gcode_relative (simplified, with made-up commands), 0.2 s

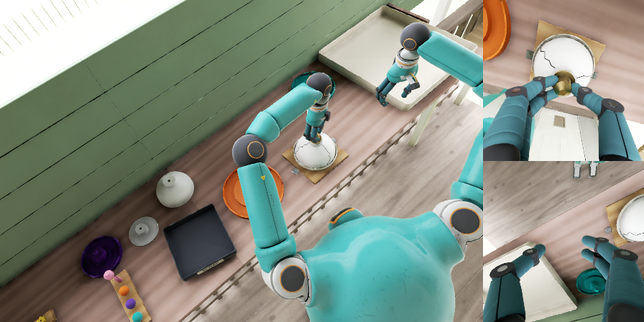R 474 -292 1199, 0 0 -100, 0 100 0, 56, tips 0 -37 146, 12 36 147, -12 36 147. L 472 -24 1126, 0 0 -100, 63 -77 0, 16, tips 0 18 145, 12 -16 146, -12 -14 146. Base. Camera -167 259 2051, 56 0 -83, -24 -96 -16

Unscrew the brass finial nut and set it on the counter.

T1 G91 G1 X0.0 Y0.0 Z0.0 A0.0 B0.0 C0.0 S56.1
T2 G91 G1 X0.1 Y-0.3 Z0.2 A0.1 B-0.2 C23.8 S0.7
